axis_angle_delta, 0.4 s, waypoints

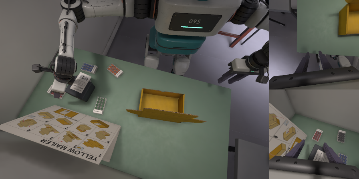R 441 -626 891, 4 -54 -84, -100 0 -5, 84. L 340 219 893, 0 0 -100, 0 -100 0, 42. Base. Camera 642 -226 1501, -34 -3 -94, -8 100 0

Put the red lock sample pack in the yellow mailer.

right position: -1.7 -10.0 -8.3; rotation: 0.19 0.13 -0.97 16.9
left position: 0.0 0.0 0.0; rotation: -0.24 -0.68 -0.69 0.1
base: 0.0 0.0 0.0
